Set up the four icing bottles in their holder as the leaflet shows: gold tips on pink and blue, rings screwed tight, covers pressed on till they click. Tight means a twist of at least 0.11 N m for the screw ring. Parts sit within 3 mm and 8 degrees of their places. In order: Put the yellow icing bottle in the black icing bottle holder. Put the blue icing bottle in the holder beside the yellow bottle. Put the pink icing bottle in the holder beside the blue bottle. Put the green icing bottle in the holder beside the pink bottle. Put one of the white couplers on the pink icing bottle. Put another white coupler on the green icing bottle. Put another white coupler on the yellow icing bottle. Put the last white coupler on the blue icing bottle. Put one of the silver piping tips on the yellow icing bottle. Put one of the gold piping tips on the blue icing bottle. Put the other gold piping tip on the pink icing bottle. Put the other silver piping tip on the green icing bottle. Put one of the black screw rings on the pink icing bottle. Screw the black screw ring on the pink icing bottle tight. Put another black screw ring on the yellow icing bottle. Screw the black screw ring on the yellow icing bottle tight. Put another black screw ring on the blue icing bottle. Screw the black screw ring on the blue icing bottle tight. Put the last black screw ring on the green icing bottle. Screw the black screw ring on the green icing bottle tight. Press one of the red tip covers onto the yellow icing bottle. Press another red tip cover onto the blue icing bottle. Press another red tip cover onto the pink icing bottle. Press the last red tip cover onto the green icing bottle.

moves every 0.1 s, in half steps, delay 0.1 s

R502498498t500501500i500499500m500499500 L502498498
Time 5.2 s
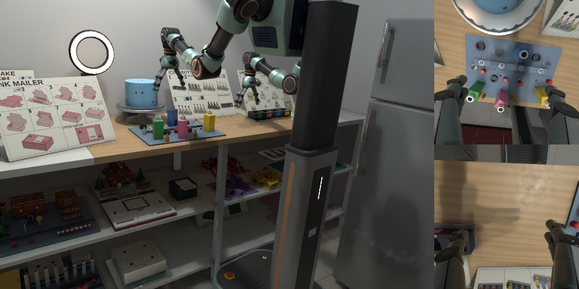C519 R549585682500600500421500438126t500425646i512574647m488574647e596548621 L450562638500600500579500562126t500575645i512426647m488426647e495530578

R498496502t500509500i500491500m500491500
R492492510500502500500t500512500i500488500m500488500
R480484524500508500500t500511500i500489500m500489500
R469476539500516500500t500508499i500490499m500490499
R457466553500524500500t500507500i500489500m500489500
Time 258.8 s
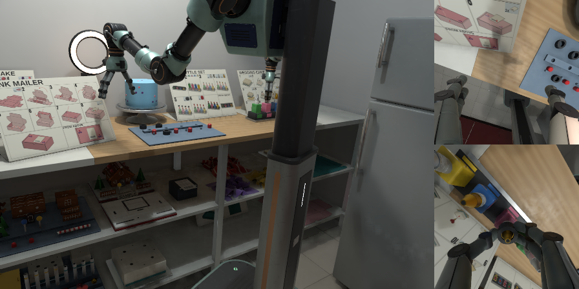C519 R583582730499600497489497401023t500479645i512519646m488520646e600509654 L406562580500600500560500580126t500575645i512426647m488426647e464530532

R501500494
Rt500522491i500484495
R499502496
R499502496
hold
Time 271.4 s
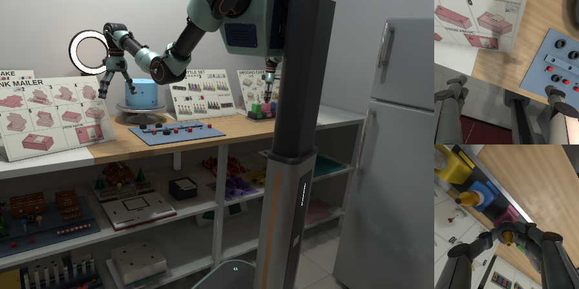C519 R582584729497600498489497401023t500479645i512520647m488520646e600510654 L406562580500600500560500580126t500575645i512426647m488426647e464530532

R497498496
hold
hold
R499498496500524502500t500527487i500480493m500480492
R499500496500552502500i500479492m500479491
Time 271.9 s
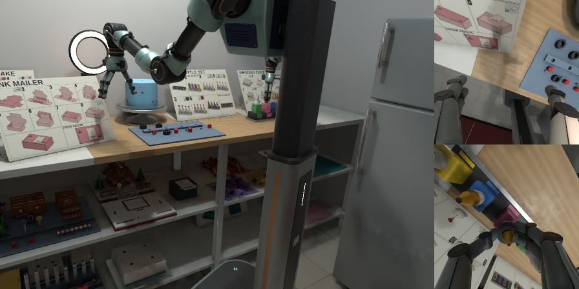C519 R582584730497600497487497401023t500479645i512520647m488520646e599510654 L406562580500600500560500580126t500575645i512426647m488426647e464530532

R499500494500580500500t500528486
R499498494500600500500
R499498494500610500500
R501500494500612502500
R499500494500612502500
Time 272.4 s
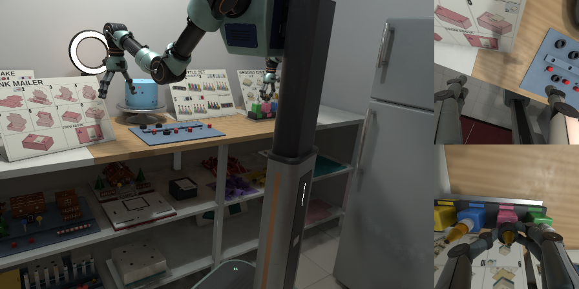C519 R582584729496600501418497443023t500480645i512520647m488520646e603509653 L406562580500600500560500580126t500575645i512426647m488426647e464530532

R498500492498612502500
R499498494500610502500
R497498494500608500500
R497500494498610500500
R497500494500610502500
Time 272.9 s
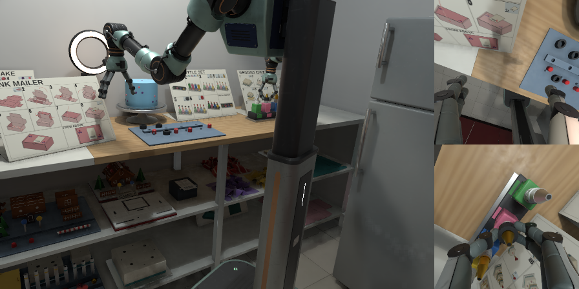C519 R582584729498600504413497550023t500480645i512520647m488520646e606509652 L406562580500600500560500580126t500575645i512426647m488426647e464530532

R497500494500612502500
R497500496500612500500
R497500496498616500500
R497500496500618500500
R497500496500618500500
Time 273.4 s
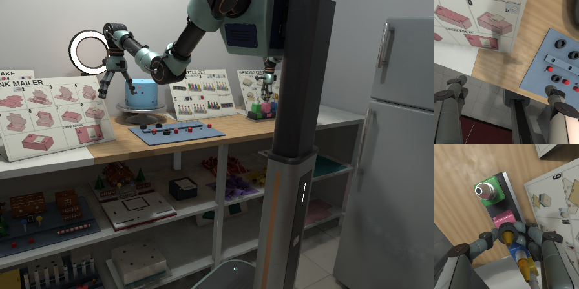C519 R581584729502600503490497599022t500480645i512520647m488520646e605510652 L406562580500600500560500580126t500575645i512426647m488426647e464530532

R497500496500616500500
R498500498500616502500
R500500498498616502500
R500500498498618500500
R500500498498618500500
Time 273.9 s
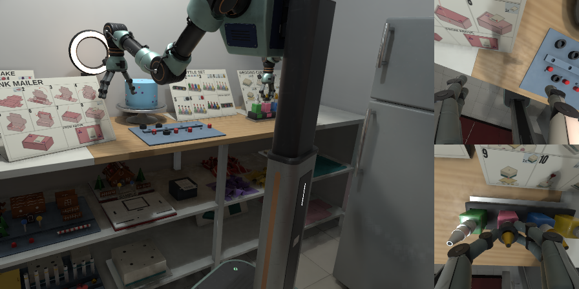C519 R581584729503600500583497556023t500480645i512520647m488520646e601511653 L406562580500600500560500580126t500575645i512426647m488426647e464530532

R499498496500618500500
R499498496500616500500
R500498498500614502500
R502498498500612502500
R502498498500602500500
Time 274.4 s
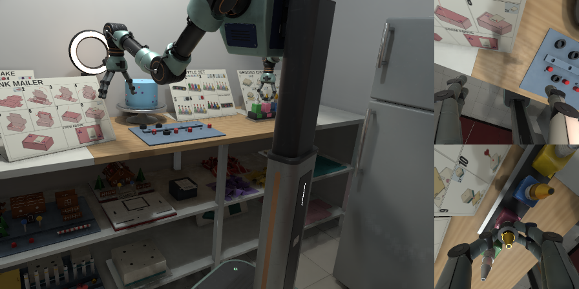C519 R581584729501600497589497454023t500480645i512520647m488520646e597511654 L406562580500600500560500580126t500575645i512426647m488426647e464530532

R502498498500578500500
R499498496500552502500
R499498496500532502500
R499498496500514502500t500526487i500478491m500478491
hold
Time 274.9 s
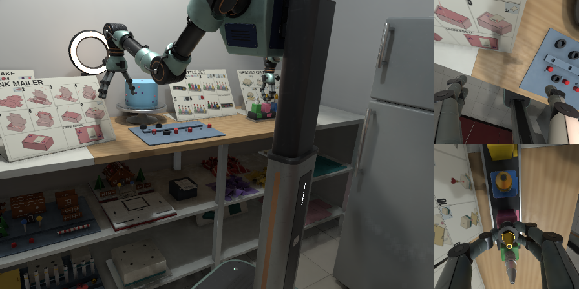C519 R581584730499600496552497414023t500480645i512520647m488520646e597510655 L406562580500600500560500580126t500575645i512426647m488426647e464530532

R499498496500500500500
hold
hold
Rt500514495i500489497m500488497
Rt500499500i500499500m500499500
Rt500498500i500501500m500501500
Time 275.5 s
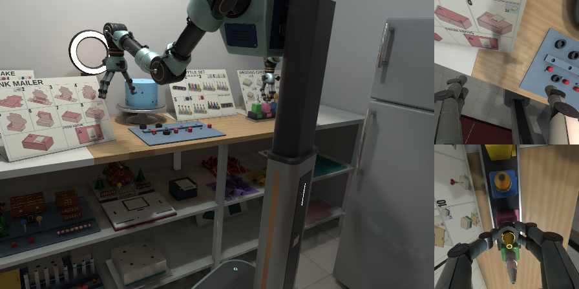C519 R581584730499600496551497414023t500480645i512520647m488521646e597510655 L406562580500600500560500580126t500575645i512426647m488426647e464530532

Rt500498500i500502500m500502500
Rt500497500i500503500m500504500
R501498496500496500500t500495500i500506500m500506500
R501498496500474500500t500495500i500506499
R501496496500448500500m500503500
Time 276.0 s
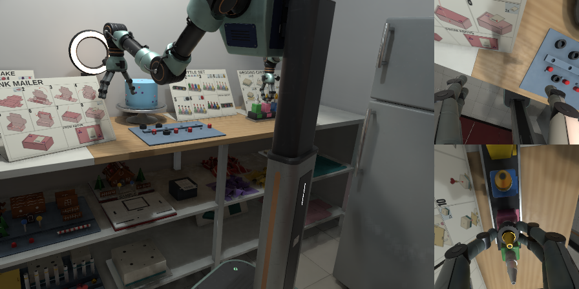C519 R581585730499600496552497415032t500475645i512524647m488525647e597510655 L406562580500600500560500580126t500575645i512426647m488426647e464530532

R499496496502416500500i500501500
R499496494502394500500
R499496494500384500500
R501496494500382500500
R499498494502382500500
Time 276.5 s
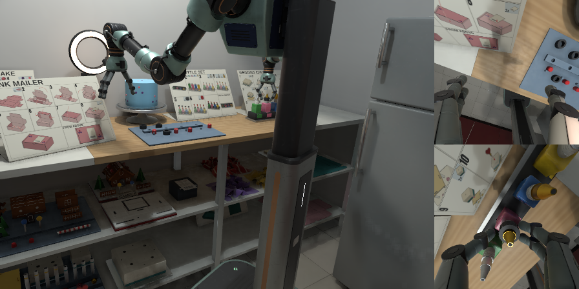C519 R581584729502600497597497476039t500472645i512528647m488527647e597511654 L406562580500600500560500580126t500575645i512426647m488426647e464530532

R501498494502382500500
R503496493500382500500
R503494493500382500500
R503496493500384500500
R501498494500380500500
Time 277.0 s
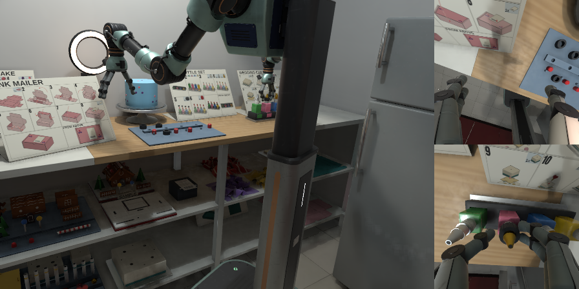C519 R581584729504600501566497575038t500472645i512528647m488527647e601511653 L406562580500600500560500580126t500575645i512426647m488426647e464530532

R501498496500382500500
R503496495500384500500
R503496495500386500500
R503496495500386500500
R504496497500388502500
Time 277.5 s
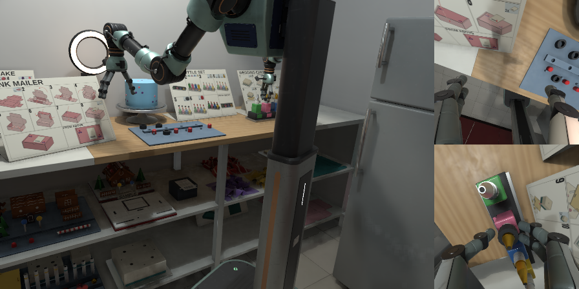C519 R581585728501600504463497593038t500472645i512528647m488527647e605510651 L406562580500600500560500580126t500575645i512426647m488426647e464530532

R504496499502388502500
R504498497502388500500
R502496498502392500500
R500496498500392500500
R502496498500394498500
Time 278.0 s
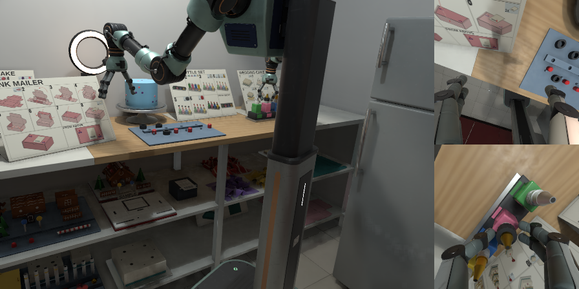C519 R582584729496600503401496516038t500472645i512528647m488527647e606509652 L406562580500600500560500580126t500575645i512426647m488426647e464530532

R500498498500392500500
R500498498502390500500
R500496498502392500500
R500496498502390500500
R500496498500396500500
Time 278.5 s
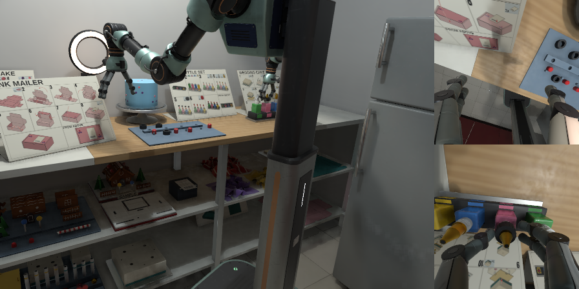C519 R582584729495600499433497426038t500472645i512528647m488527647e602510653 L406562580500600500560500580126t500575645i512426647m488426647e464530532

R500496498502414500500
R499496496502434500500
R501498496500458498500
R501498496500480500500
R499496496
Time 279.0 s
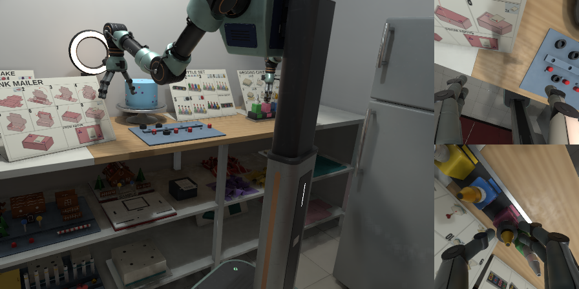C519 R581585730497600497499496400038t500472645i512527647m488527647e598510654 L406562580500600500560500580126t500575645i512426647m488426647e464530532

hold
hold
Ri500499500m500499500
R501498496500498500500t500504500i500494500m500495500
hold
Rt500504500i500494500m500495500
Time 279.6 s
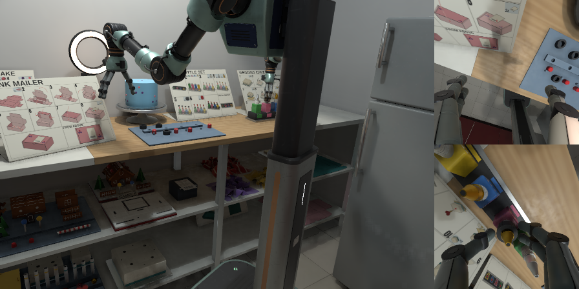C519 R581584730497600497501497400037t500472645i512526647m488526647e598510654 L406562580500600500560500580126t500575645i512426647m488426647e464530532

Rt500504500i500494500m500495500
Rt500504500i500494500m500495500
Rt500499500i500499499m500495500
Ri500500499m500495500
R499496496500504500500m500495500
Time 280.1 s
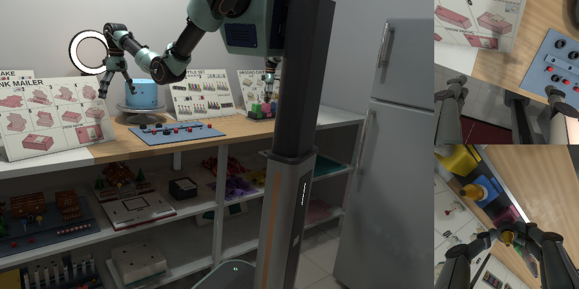C519 R581585729497600497502497400027t500476646i512521647m488519647e598510654 L406562580500600500560500580126t500575645i512426647m488426647e464530532

R501496496500526500500t500511497i500491498m500494498
R501496496500554500500t500520493i500484495m500489495
R503496495500580500500
R503496495500598500500t500520492i500484494m500487494
R503496493500606500500t500521492i500482494m500486494
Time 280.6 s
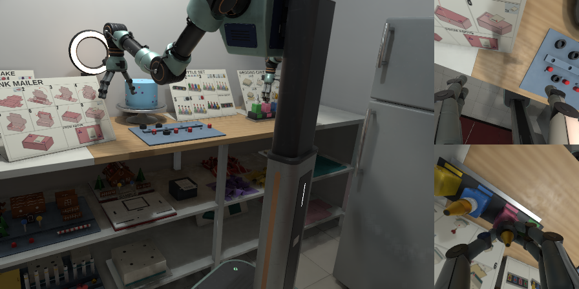C519 R582585730496600498457497410023t500478645i512519646m488517646e600510654 L406562580500600500560500580126t500575645i512426647m488426647e464530532

R502496491500606500500t500523490i500480492m500484493
R501496494500608500500t500526489i500478492m500482493
R501496494500608500500t500526488i500478491m500482492
R499496494500608500500
R498496492500608502500
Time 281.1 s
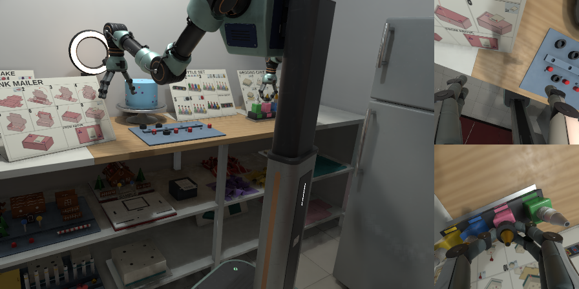C519 R582585729497600502401497487022t500478645i512519646m488516646e604510652 L406562580500600500560500580126t500575645i512426647m488426647e464530532

R498498492500608502500
R499498494500608500500
R499498494498608500500
R497498494498610502500
R497498494500612500500
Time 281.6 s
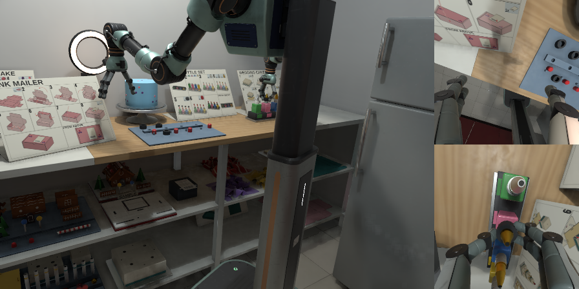C519 R582585729499600504435497576022t500478645i512519646m488516646e606510651 L406562580500600500560500580126t500575645i512426647m488426647e464530532

R495498495500616500500
R495496495500616500500
R495496495500616500500
R495496497500620502500
R495496497500620502500
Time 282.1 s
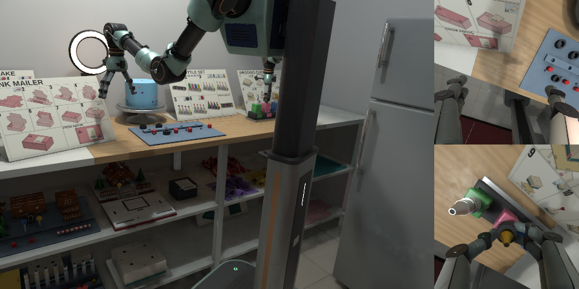C519 R581585729503600503536496593022t500478645i512519646m488516646e603511652 L406562580500600500560500580126t500575645i512426647m488426647e464530532

R497498496498620500500
R498498498498618500500
R498498498500618502500
R500498498500620502500
R500496498500618502500
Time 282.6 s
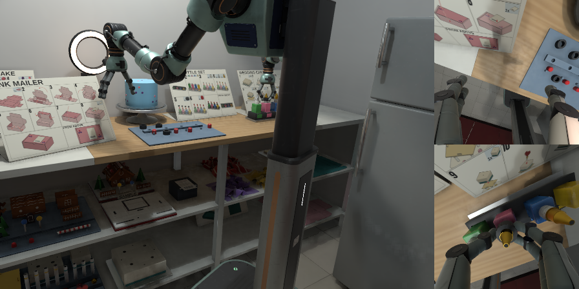C519 R581585729503600498600497509022t500478645i512519646m488516646e598512654 L406562580500600500560500580126t500575645i512426647m488426647e464530532

R500496498500616500500
R502496498500614500500
R501496496500594502500
R502496498500572502500
R502496498500544502500
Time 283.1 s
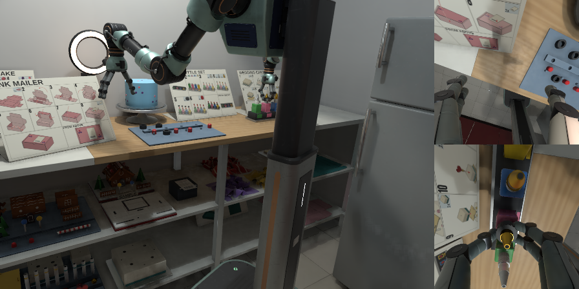C519 R581585729500600496563497422022t500478645i512519646m488516646e596511654 L406562580500600500560500580126t500575645i512426647m488426647e464530532

R501496496500524500500
R501496496
R499496496500504500500
hold
hold
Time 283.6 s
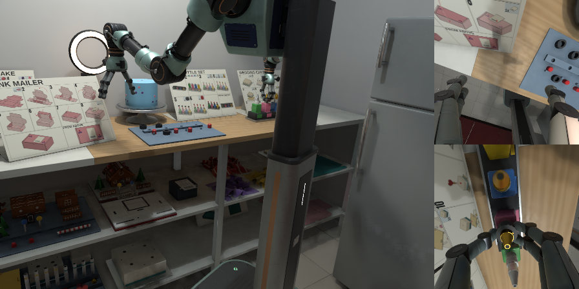C519 R581585730499600496549497413022t500478645i512519646m488516646e596511655 L406562580500600500560500580126t500575645i512426647m488426647e464530532

Rt500515495i500487496m500490497
R501496496502498502500t500501500i500499500m500499500
Rt500499500i500501500m500501500
Rt500498500i500502500m500502500
R500496498500500500500t500497500i500503500m500503500
R500496498500496500500t500495500i500506500m500508500
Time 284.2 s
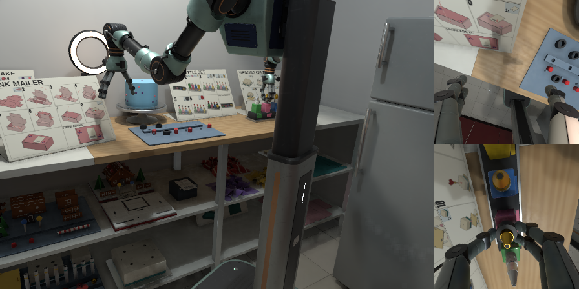C519 R581585729499600497550498413028t500476645i512522647m488519646e597511655 L406562580500600500560500580126t500575645i512426647m488426647e464530532

R499496496500474500500t500495500i500507500m500510500
R501496494500448500500t500498500i500504500m500509500
R499496494500418500500m500504500
R499498494500394500500m500501500
R499498494502382500500m500499500
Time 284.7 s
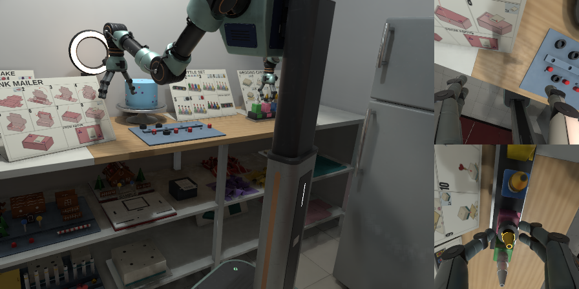C519 R581585729500600496577497437040t500471645i512528647m488529647e596511655 L406562580500600500560500580126t500575645i512426647m488426647e464530532

R499496494502382500500
R501496494502384500500
R501496494500382500500
R503496493500380500500
R503496493500380500500
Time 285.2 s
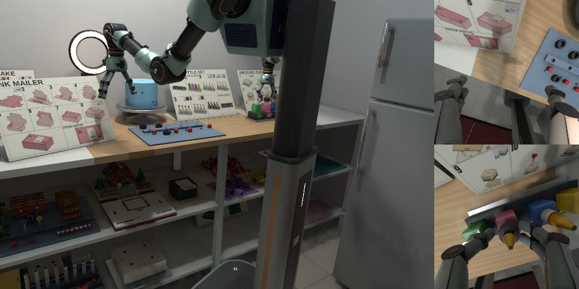C519 R581585729503600499592497539039t500472645i512528647m488528647e599512653 L406562580500600500560500580126t500575645i512426647m488426647e464530532

R501496494502382500500
R501496496502380500500
R503498495500384500500
R503496495500382500500
R503496495500386500500
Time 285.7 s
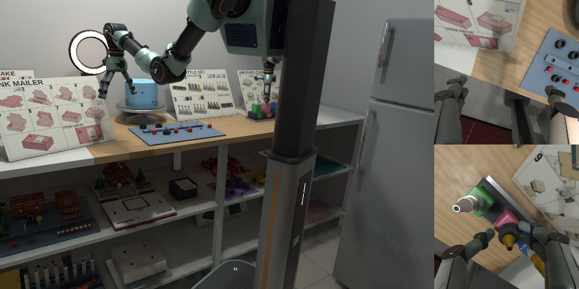C519 R581585729502600503506497600039t500472645i512528647m488528647e603511652 L406562580500600500560500580126t500575645i512426647m488426647e464530532

R503496495500386500500
R504498497500390500500
R504496497502392500500
R502496498500392500500
R502496498500394500500
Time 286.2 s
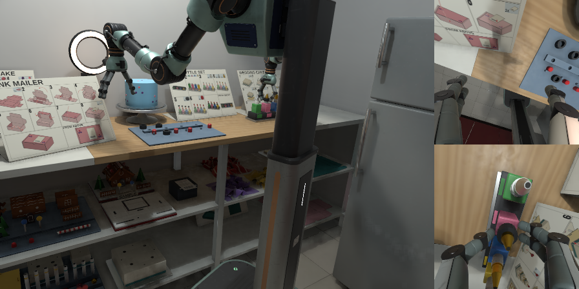C519 R582585729498600504417496555039t500472645i512528647m488528647e606510651 L406562580500600500560500580126t500575645i512426647m488426647e464530532

R502498498500394500500
R502496498502390500500
R502496498502392500500
R500496498502392500500
R500498498500394500500
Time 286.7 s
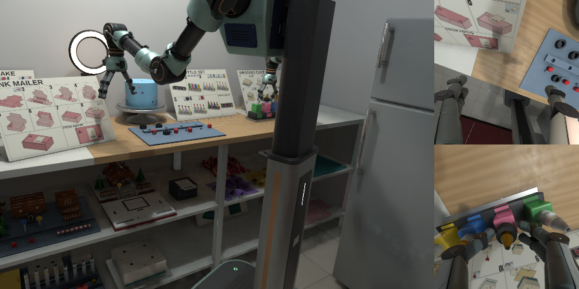C519 R582585729495600501413496450039t500472645i512528647m488528647e603510653 L406562580500600500560500580126t500575645i512426647m488426647e464530532

R500498498500392500500
R500496498502394500500
R500496498502408500500
R499496496500432500500
R499496496500458500500
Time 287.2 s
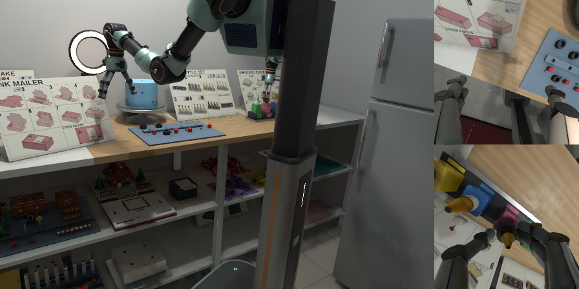C519 R581585730496600498480497402039t500472645i512528647m488528647e599510654 L406562580500600500560500580126t500575645i512426647m488426647e464530532

R499496496502476500500
hold
hold
hold
R501496496500500500500t500504500i500495500m500495500
hold
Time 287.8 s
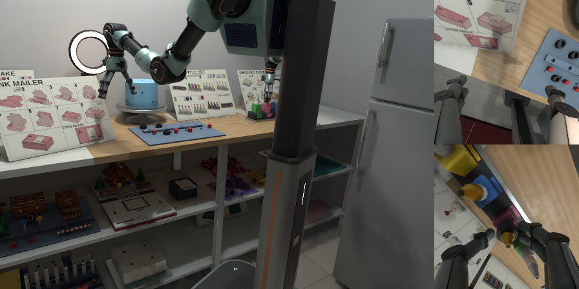C519 R581585730497600497501497400039t500472645i512528647m488528647e598510654 L406562580500600500560500580126t500575645i512426647m488426647e464530532

Rt500504500i500495500m500495500
Rt500504500i500494500m500495500
Rt500504500i500495500m500495500
Rt500499500i500494500m500495500
Rt500499500i500499499m500495500
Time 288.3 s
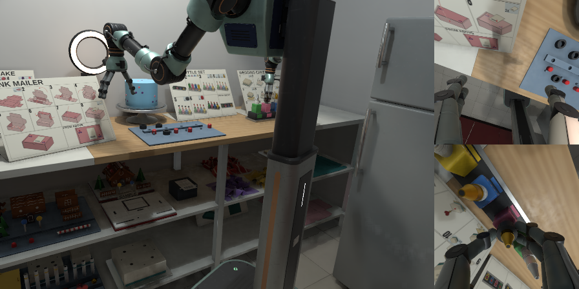C519 R581585730497600497501497400027t500477645i512521647m488521647e598510654 L406562580500600500560500580126t500575645i512426647m488426647e464530532

R501498496500502500500i500500499m500495500
R502498498500522500500t500501500i500498499m500499500
R501498496500548500500t500512496i500490497m500493497
R501498496500578500500t500520493i500484495m500487495
R503496495500600500500t500520492i500484495m500486494
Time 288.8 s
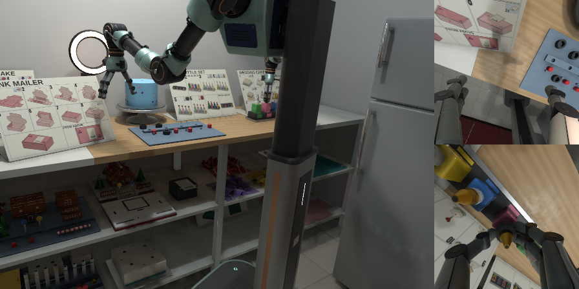C519 R581585729496600498477497403024t500477645i512519646m488517646e599510654 L406562580500600500560500580126t500575645i512426647m488426647e464530532

R503496493500608500500t500520492i500483494m500485494
R501496494500608500500t500524490i500480493m500482493
R501496494500606500500t500526488i500479491m500480491
R500496492500604500500
R500496492500608502500
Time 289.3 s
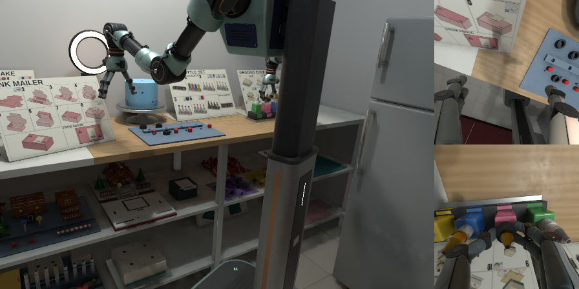C519 R582585729496600501410497456022t500478645i512518646m488517646e603510653 L406562580500600500560500580126t500575645i512426647m488426647e464530532

R501496494500606502500
R499496494498608500500
R499498494498608500500
R497498494500610500500
R497498493500612500500
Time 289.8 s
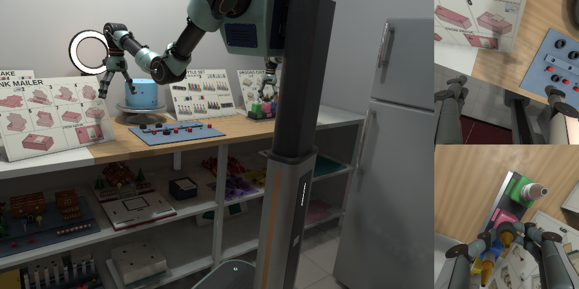C519 R582585729498600504415497552022t500478645i512518646m488516646e605510652 L406562580500600500560500580126t500575645i512426647m488426647e464530532

R498498492500612500500
R497498494500612500500
R497498494500610502500
R497498494500614502500
R497496496498612500500
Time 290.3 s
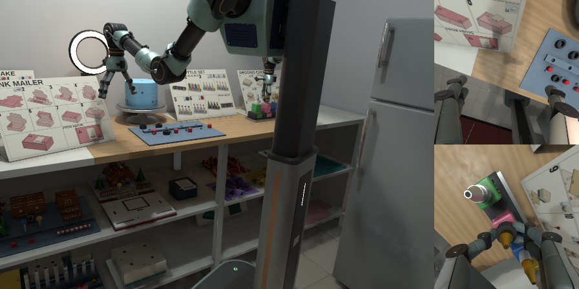C519 R581585729502600504501496600022t500478645i512518646m488516646e604511652 L406562580500600500560500580126t500575645i512426647m488426647e464530532

R495496497498612500500
R495498497500610500500
R497498496500612502500
R497498496500612502500
R500498498498610502500
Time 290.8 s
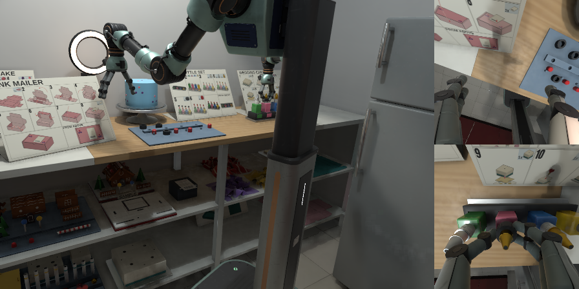C519 R581586729504600500586497550022t500478645i512518646m488516646e599512653 L406562580500600500560500580126t500575645i512426647m488426647e464530532

R498498498498612502500
R498496498498614502500
R499496496500610500500
R500496498500608500500
R500496498500592502500
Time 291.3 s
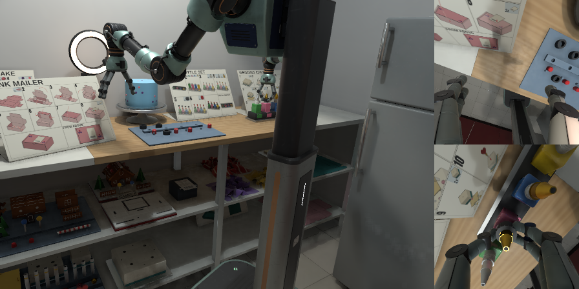C519 R581586729501600496583497444022t500478645i512518646m488516646e595511655 L406562580500600500560500580126t500575645i512426647m488426647e464530532

R502496498500568502500
R502496498500544500500
R499496496502524500500
R499496496502510500500
hold
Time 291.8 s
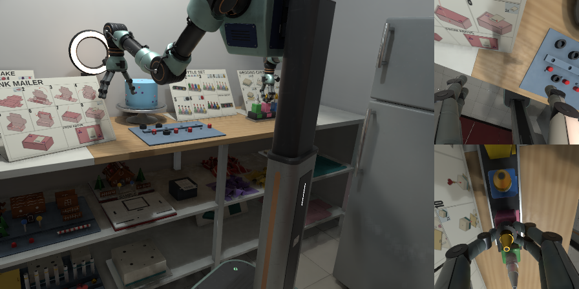C519 R581586730499600496549497413022t500478645i512518646m488516646e596511655 L406562580500600500560500580126t500575645i512426647m488426647e464530532

hold
Rt500523490i500480492m500483493
Rt500511496i500491497m500492497
Rt500499500i500501500m500501500
Rt500498500i500502500m500502500
Rt500497500i500503500m500503500
R501496496500496502500t500497500i500503500m500503500
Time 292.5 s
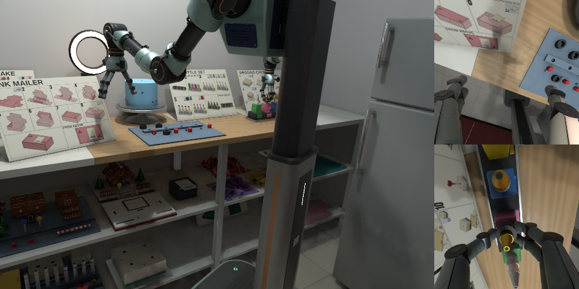C519 R581586730499600496548497412026t500476645i512520646m488519646e596511655 L406562580500600500560500580126t500575645i512426647m488426647e464530532

R501496496500474500500t500495500i500507500m500508500
R499498496500450500500t500497500i500507500
R497498494500420500500i500505500
R499496494502396500500i500502500
R499496494502386500500
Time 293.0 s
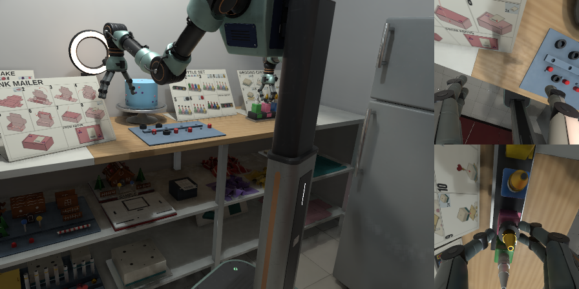C519 R581586730500600496576497435038t500471645i512528646m488526646e595511655 L406562580500600500560500580126t500575645i512426647m488426647e464530532

R501496494500384500500
R501496494500382500500
R501496494500382500500
R500496492500386500500
R500496492502386500500
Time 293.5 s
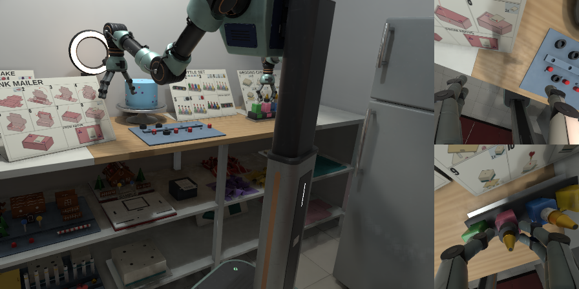C519 R581586729504600499594497535039t500471645i512528646m488527646e598512653 L406562580500600500560500580126t500575645i512426647m488426647e464530532

R503498493502404500500
R501496496500428500500
R501496496500454500500
R502496498500476500500
hold
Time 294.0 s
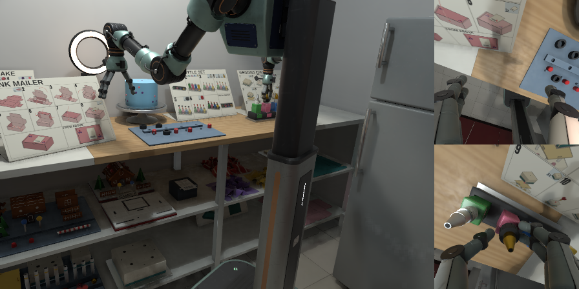C519 R581586729503600502542497591039t500471645i512528646m488527646e602512652 L406562580500600500560500580126t500575645i512426647m488426647e464530532

R499498496500498500500
hold
hold
R501496496t500503500i500496500m500497500
Rt500504500i500495500m500496500
R501496496500498502500
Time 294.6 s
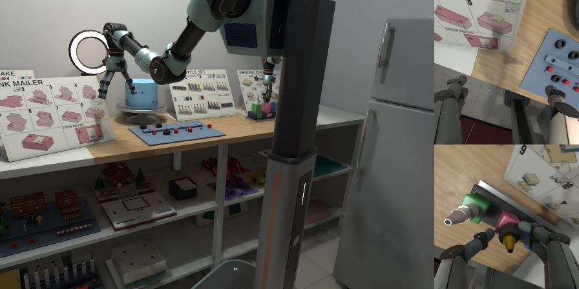C519 R581586729503600502538497592038t500472645i512527646m488527646e601512652 L406562580500600500560500580126t500575645i512426647m488426647e464530532

Rt500504500i500495500m500500501
R501496496500500500500i500495500m500501500
Rt500504501m500501500
Rt500503501i500501500
R499498496500504500500t500504500i500501500
